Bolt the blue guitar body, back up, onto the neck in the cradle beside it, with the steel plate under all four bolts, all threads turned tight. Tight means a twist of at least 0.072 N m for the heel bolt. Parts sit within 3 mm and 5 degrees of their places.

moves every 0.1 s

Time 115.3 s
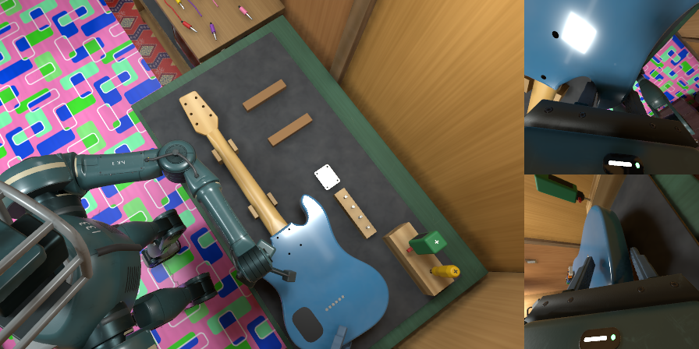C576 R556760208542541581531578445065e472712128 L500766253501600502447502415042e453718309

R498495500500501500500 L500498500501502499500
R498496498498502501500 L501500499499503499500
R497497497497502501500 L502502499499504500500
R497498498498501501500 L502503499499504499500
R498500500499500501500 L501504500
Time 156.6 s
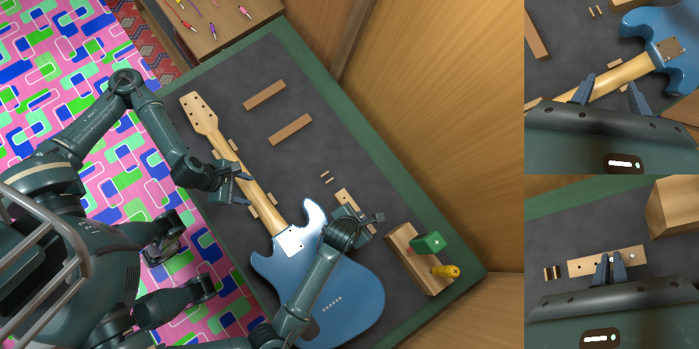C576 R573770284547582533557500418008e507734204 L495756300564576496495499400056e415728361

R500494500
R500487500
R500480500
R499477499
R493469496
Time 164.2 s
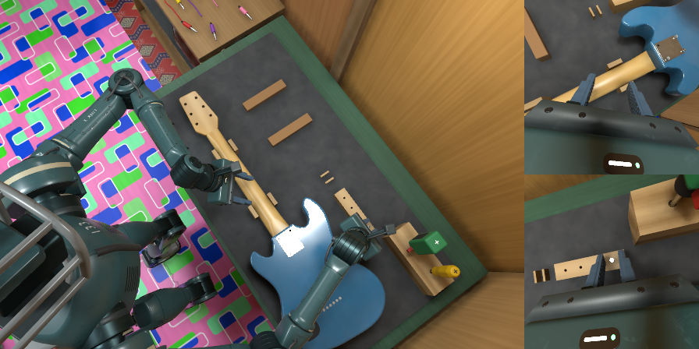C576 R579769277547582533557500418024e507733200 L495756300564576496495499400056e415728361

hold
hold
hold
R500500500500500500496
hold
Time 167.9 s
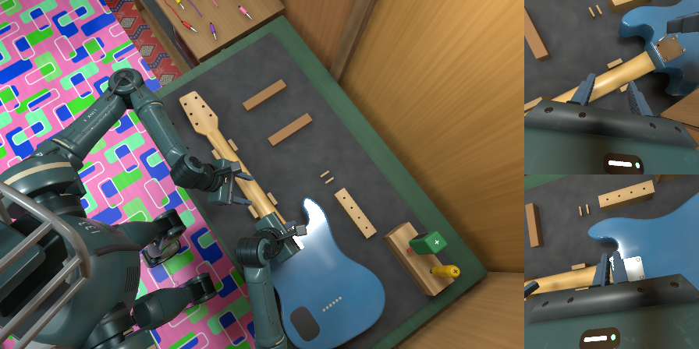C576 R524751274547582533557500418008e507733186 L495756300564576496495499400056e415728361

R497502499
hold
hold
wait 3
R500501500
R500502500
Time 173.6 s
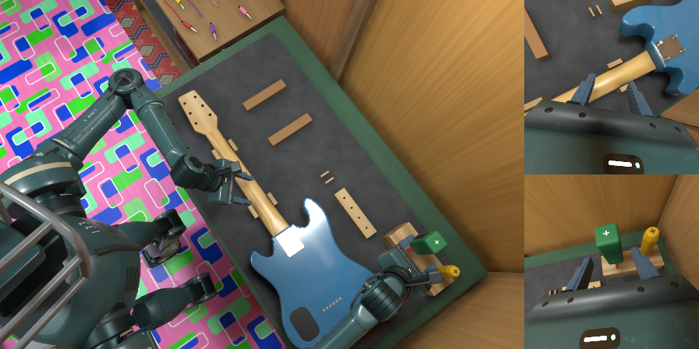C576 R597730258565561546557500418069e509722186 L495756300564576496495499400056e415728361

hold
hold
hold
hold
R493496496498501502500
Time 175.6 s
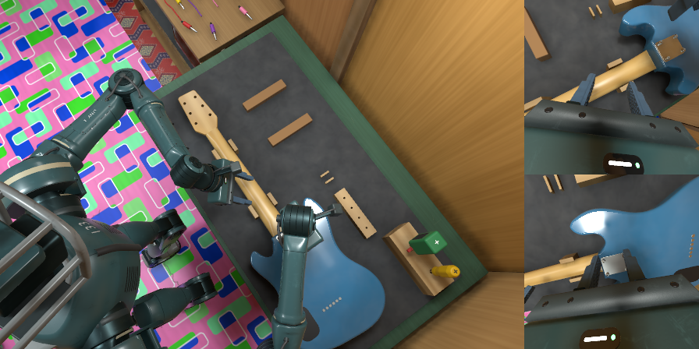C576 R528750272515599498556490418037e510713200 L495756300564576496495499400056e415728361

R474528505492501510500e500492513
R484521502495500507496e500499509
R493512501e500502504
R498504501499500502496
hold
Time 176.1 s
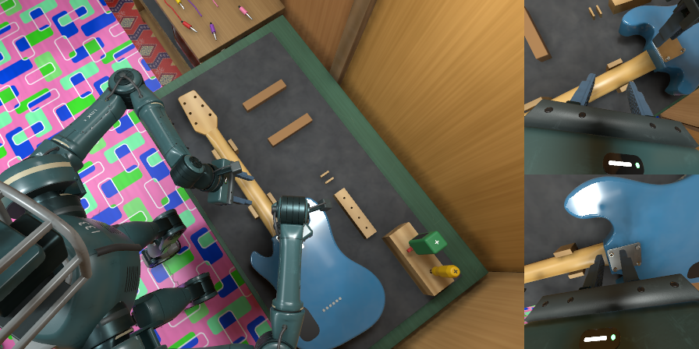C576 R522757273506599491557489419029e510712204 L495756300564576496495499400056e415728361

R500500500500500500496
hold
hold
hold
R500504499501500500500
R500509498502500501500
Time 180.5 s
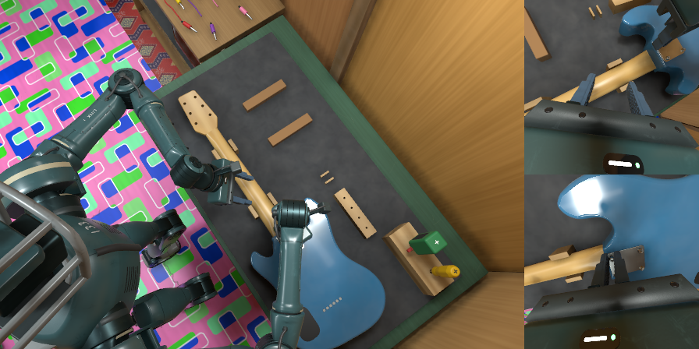C576 R522762273505600493557491418010e510714202 L495756300564576496495499400056e415728361

hold
hold
hold
hold
R500499501
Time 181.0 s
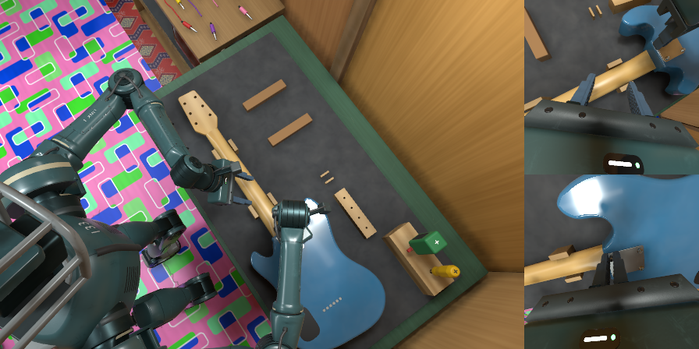C576 R522762273505600493557491418008e510714202 L495756300564576496495499400056e415728361

R500498501500499500500
R499498501500493500500
R499498501500484501500
R500498501499471502500
R500498501498462503500
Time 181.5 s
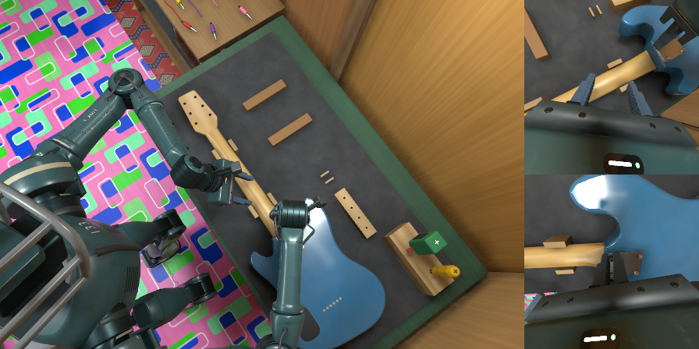C576 R522761273505600493579492439008e510714202 L495756300564576496495499400056e415728361

R500498501498458503500
R499498500498457503500
R499498500498456503500
R500498500498456503500
R500498500498457503500
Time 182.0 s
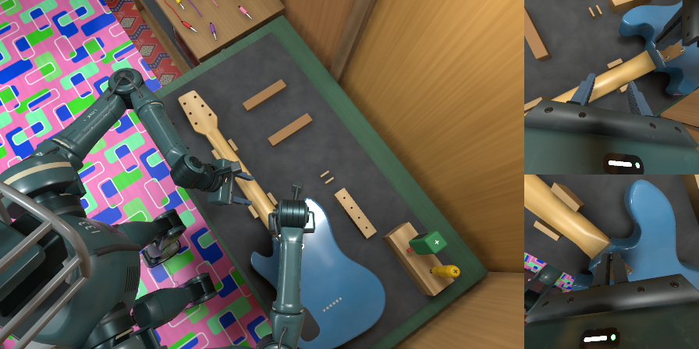C576 R522761273505600493599496513008e510713203 L495756300564576496495499400056e415728361

R500499500498458503500
R500499500498465503500
R500499500499473502500
R500499500499485501500
R500499500500494500500
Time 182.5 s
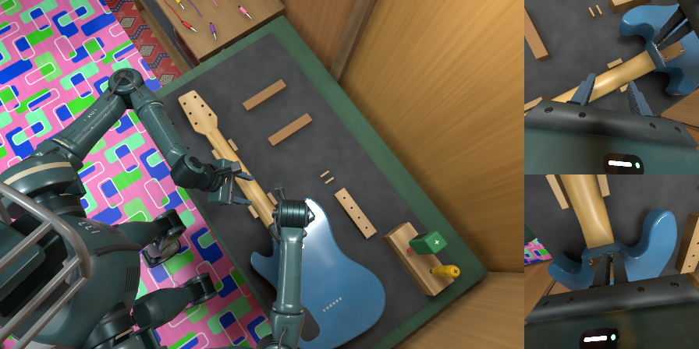C576 R522761273505600493582500557008e510713202 L495756300564576496495499400056e415728361

R500499500500499500500
hold
hold
R500498500500507499500
R500497500501516499500
R500497500501530498500
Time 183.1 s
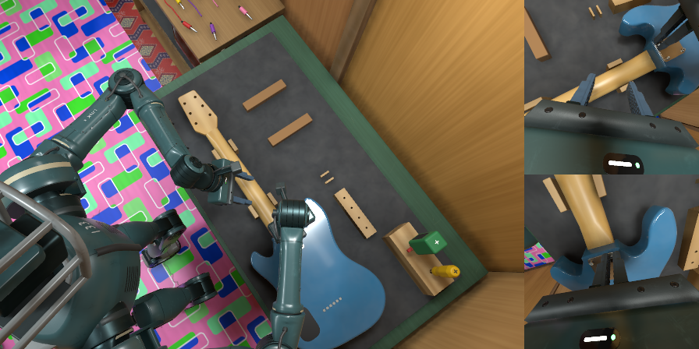C576 R522761273505600493587499549008e510713202 L495756300564576496495499400056e415728361

R500497500502541497500
R500497500502545496500
R500498500502542497500
R500497500502533498500
R500497500501527498500
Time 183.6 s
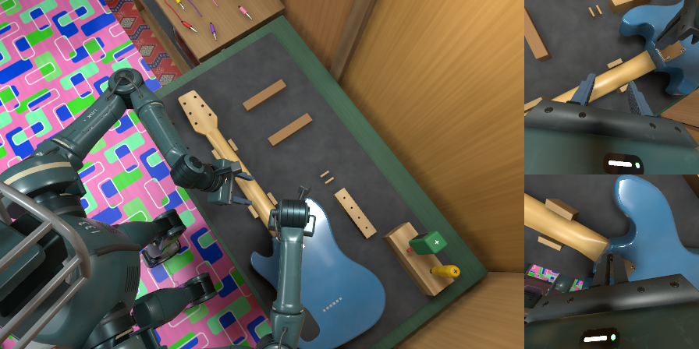C576 R522761273505600493598494480008e510713203 L495756300564576496495499400056e415728361

R500497500501531498500
R500497500502539497500
R499498500502543497500
R499498500502541497500
R500498500501526498500
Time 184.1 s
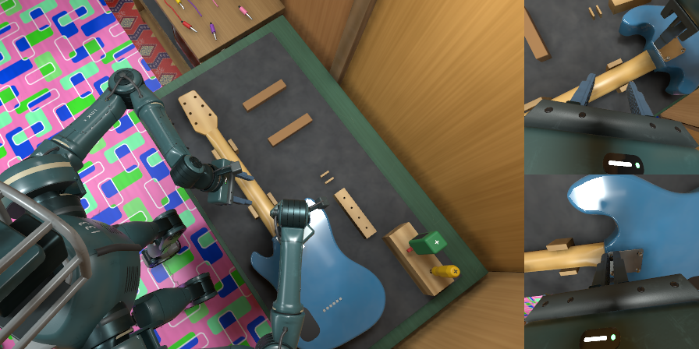C576 R522760273505600493564491424008e510714203 L495756300564576496495499400056e415728361

R500498500501510499500
hold
R500501499
R500501500499500500500
R500501500
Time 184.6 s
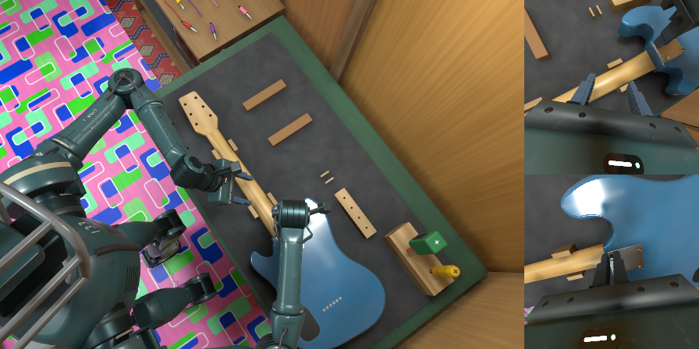C576 R522760273505600493557492418008e510714203 L495756300564576496495499400056e415728361

hold
hold
R500499500502500501506
R500498500504500503500
R500498500505500505500
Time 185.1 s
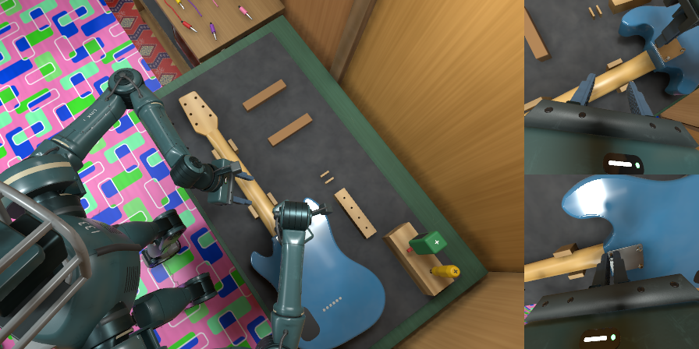C576 R522760273503600495557494418008e510714202 L495756300564576496495499400056e415728361

R500499500505500505500
R500500501503500503500
hold
hold
R500500500
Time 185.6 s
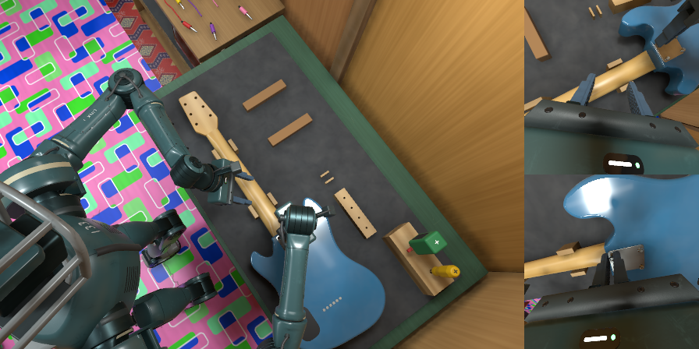C576 R522759273499600500557501418008e510715200 L495756300564576496495499400056e415728361

hold
hold
hold
hold
hold
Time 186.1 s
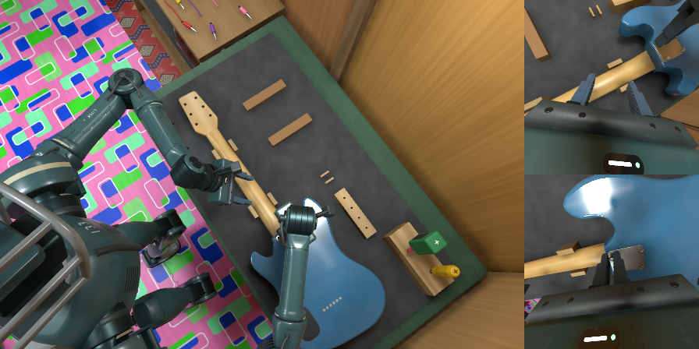C576 R522759273499600500557501418008e510715200 L495756300564576496495499400056e415728361

hold
hold
hold
hold
R500501500
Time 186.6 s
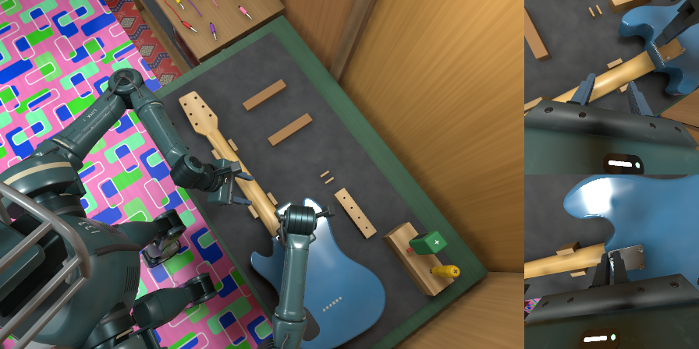C576 R522759273499600500557501418008e510715200 L495756300564576496495499400056e415728361

R500502500
R500502500
R500502500
R500503500
R500503500
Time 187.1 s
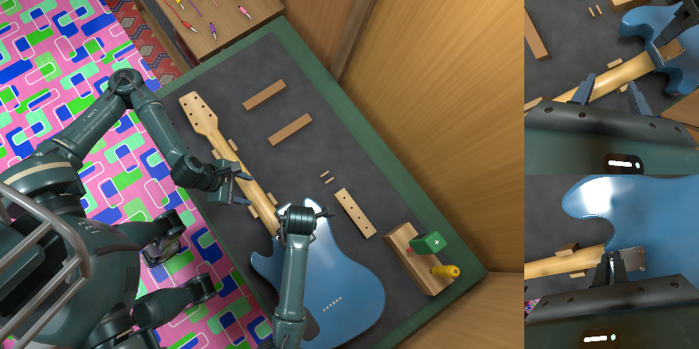C576 R522761273499600500557501418008e510716200 L495756300564576496495499400056e415728361

R500503500
R500503500
hold
hold
hold
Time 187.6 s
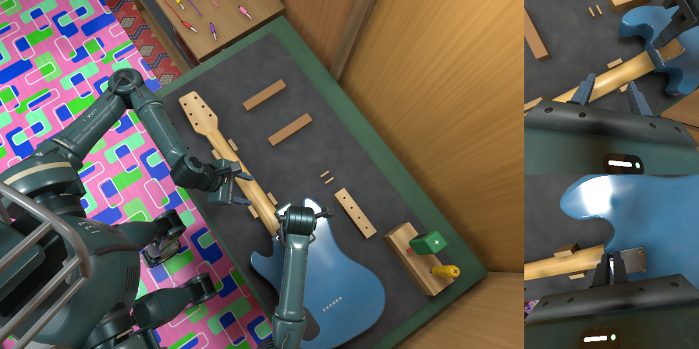C576 R522762273499600500557501418008e510716200 L495756300564576496495499400056e415728361

hold
hold
hold
hold
hold
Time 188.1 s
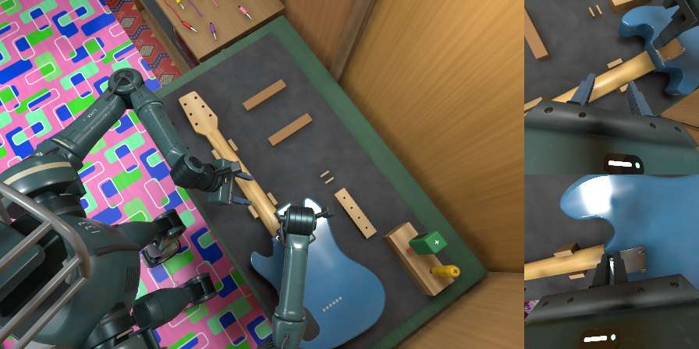C576 R522762273499600500557501418008e510716200 L495756300564576496495499400056e415728361

R500500500500500501516
hold
R500500500500500500500
hold
hold
hold
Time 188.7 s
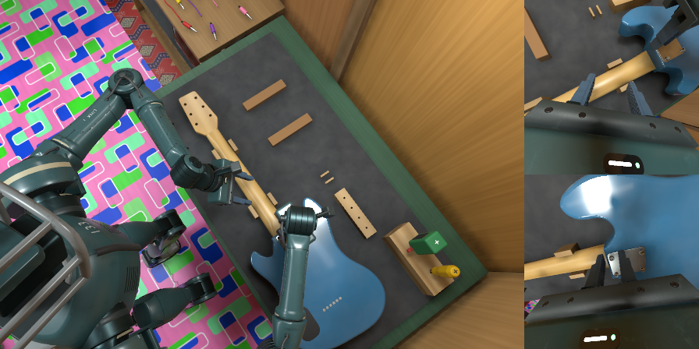C576 R522762273498600500557501418024e510716200 L495756300564576496495499400056e415728361

R502490500502500497500
R507480500504500493540
R523474497507500489540
R540476493509500486540
R552478490511500485533
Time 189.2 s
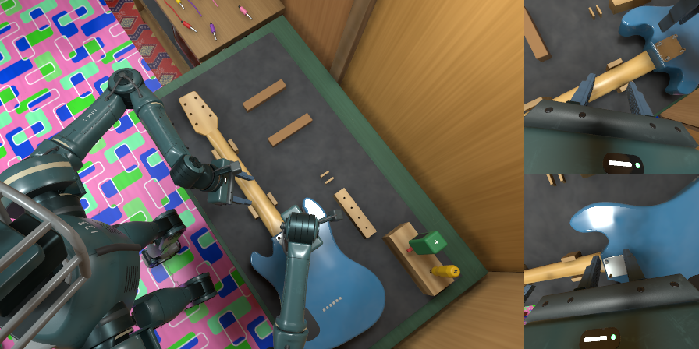C576 R531752272513599509557500418045e510712194 L495756300564576496495499400056e415728361

R555481489511500485500
R556482488510500484500
R556482488510500484500e498495482
R557481489511500484500
R556481489511500484500
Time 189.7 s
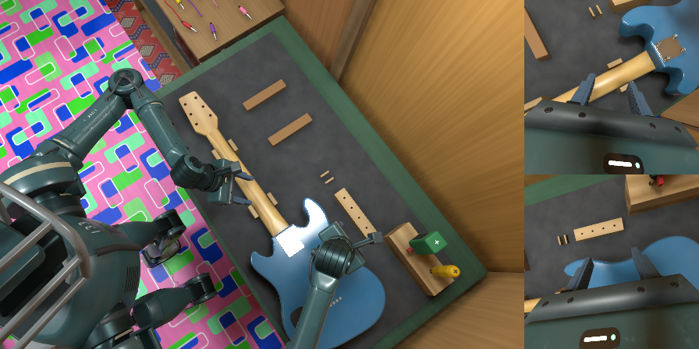C576 R558743267536590526557500418069e510710184 L495756300564576496495499400056e415728361

R555482489510500484500
R555482488510501485500
R555481488511501485500
R553481489510500485500
R543485491508500487500
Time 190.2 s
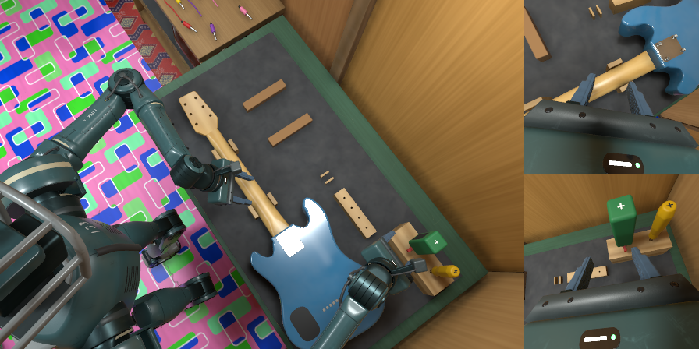C576 R589732260560568542557500418069e509712181 L495756300564576496495499400056e415728361

R530490494506500491500
R515495497503500495500
hold
R500500501
hold
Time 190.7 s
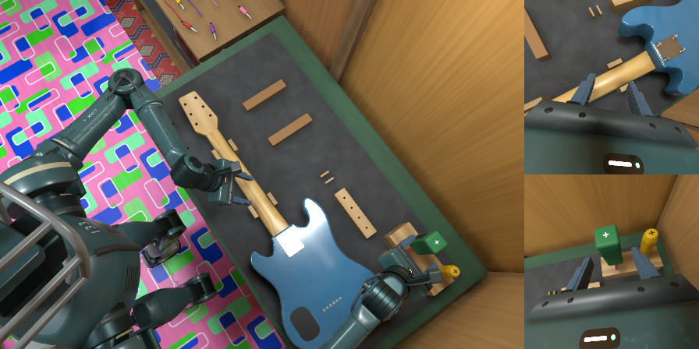C576 R598729259566560545557500418069e509713182 L495756300564576496495499400056e415728361

hold
hold
R504504504
R509509508
R514514511
R517516512
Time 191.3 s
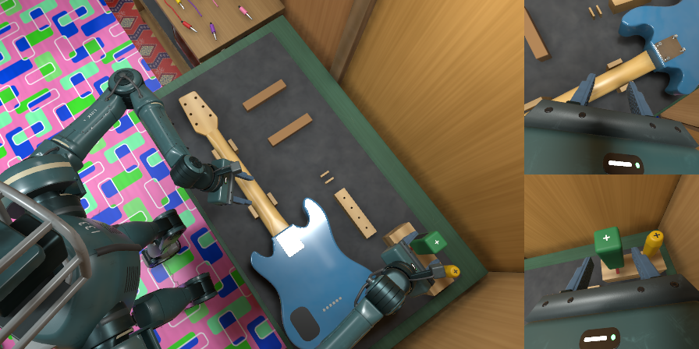C576 R601733261565560546557500418069e510714187 L495756300564576496495499400056e415728361

R517516512
R516515511
R514512509
R511510507
R506505504
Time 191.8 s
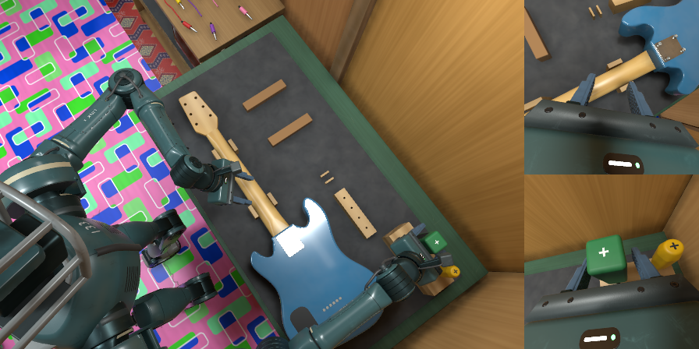C576 R608739267565560546557500418069e510715201 L495756300564576496495499400056e415728361

R502502501
hold
R500500500500500500460
R500500500500500500460
R500500500500500500460
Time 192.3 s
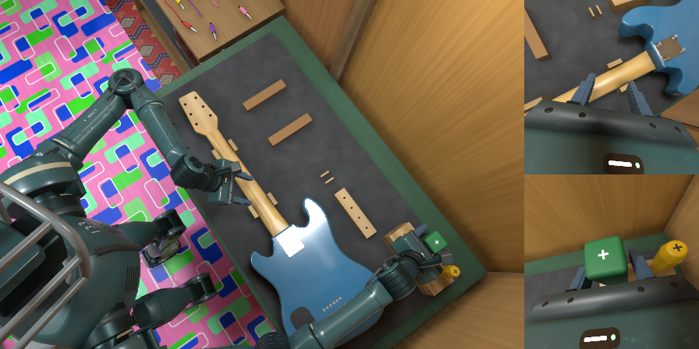C576 R609741267565560546557500418059e510715202 L495756300564576496495499400056e415728361

R500500500500500500460
R500500500500500500460
R500500500500500500490
R500500500500500500490
R500500500500500500490
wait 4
R500493500
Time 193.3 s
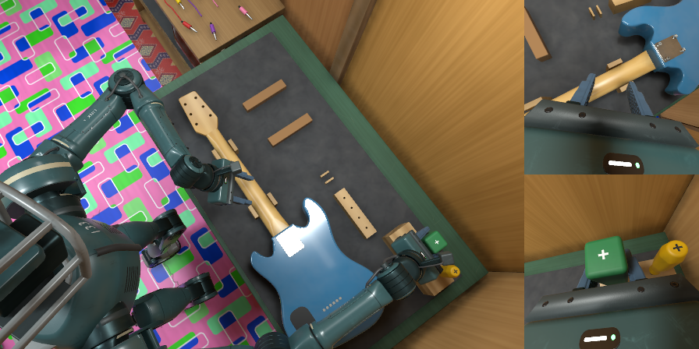C576 R609740267565560546557500418042e510715202 L495756300564576496495499400056e415728361

R500485500
R500474500
R500468500
R500465500
R497467500
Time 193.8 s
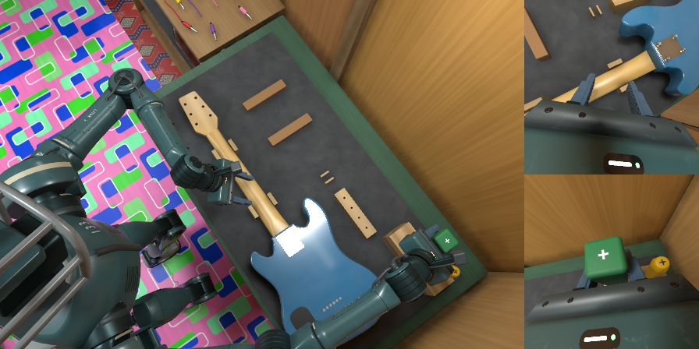C576 R609727267565561546557500418042e510709204 L495756300564576496495499400056e415728361

R486473500
R473480500
R462487499
R452492499
R445497500
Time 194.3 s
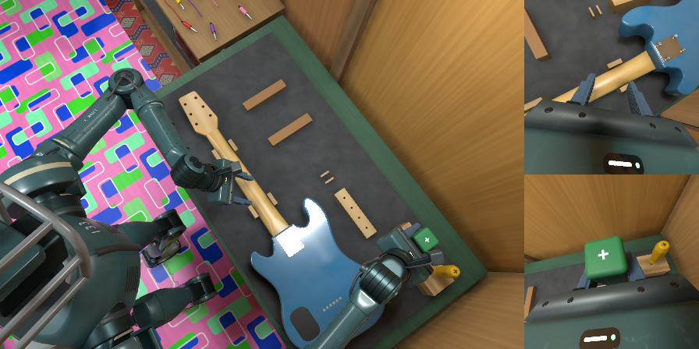C576 R594719267566560545557499418042e510708188 L495756300564576496495499400056e415728361

R442498500
R442498500
R442498500
R442498500e494498479
R441498500e494494482
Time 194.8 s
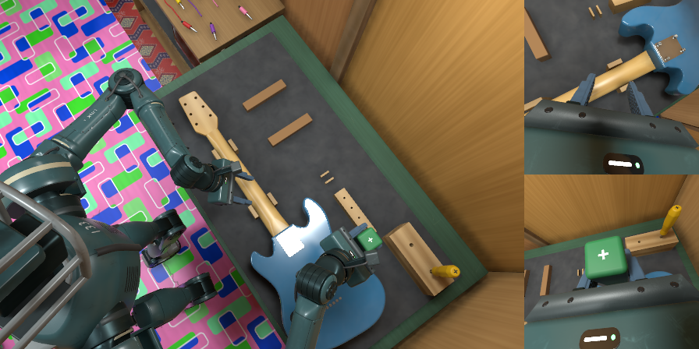C576 R561718266566560545557499418042e507708173 L495756300564576496495499400056e415728361

R442498500
R442501500
R448502500
R459503500
R474503500
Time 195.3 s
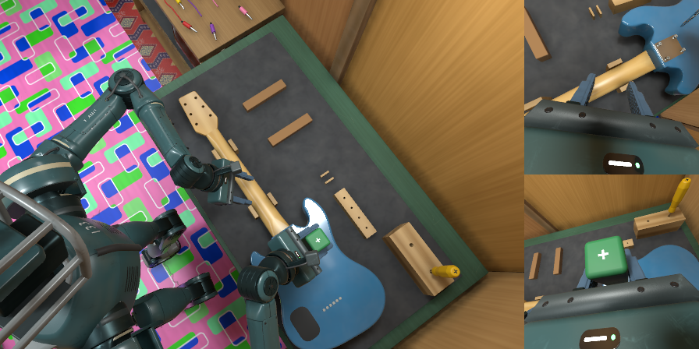C576 R536719266566560545557499418042e506707169 L495756300564576496495499400056e415728361

hold
R497501500
hold
hold
R500499500
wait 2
R498501501
